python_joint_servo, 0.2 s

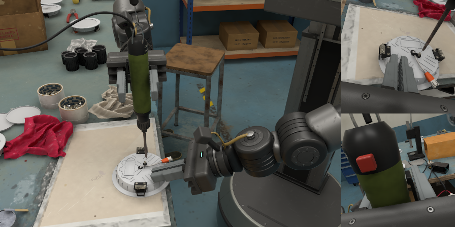R joints 83 40 -114 92 28 -8 -96, 716 -133 1027, 73 69 -2, 69 -73 0, 43. L joints 72 4 -115 57 7 3 87, 690 -117 823, 45 -79 -41, -87 -50 -1, 4. Torso joints 707. Camera 1069 211 1327, -65 -50 -57, -61 79 0
right.servo_j([1.454, 0.702, -1.992, 1.599, 0.490, -0.134, -1.668])
right.gripper.move(0.043)
left.servo_j([1.255, 0.067, -2.005, 0.994, 0.119, 0.044, 1.512])
left.gripper.move(0.004)
torso.move(0.707)

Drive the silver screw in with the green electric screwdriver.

right.servo_j([1.455, 0.701, -1.993, 1.595, 0.487, -0.133, -1.667])
right.gripper.move(0.041)
left.servo_j([1.253, 0.062, -2.008, 0.983, 0.109, 0.049, 1.515])
left.gripper.move(0.007)
